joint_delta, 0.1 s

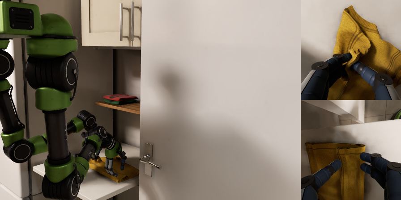R joints -33 -1 108 -30 -61 -144, 520 -21 912, 26 0 -97, -97 -1 -26, 34, tips 0 -26 146, 12 25 146, -12 25 146. L joints -6 5 106 -14 -73 -160, 551 197 913, 0 0 -100, 97 25 0, 0, tips 0 7 146, 12 -6 147, -12 -6 147. Torso joints 678. Camera -379 -1027 1492, 73 66 -17, 67 -74 2

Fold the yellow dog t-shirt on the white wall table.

R500500500500500500501t500500500i500500500m500501500 L498487546501466493500t500474484i500522488m500521489
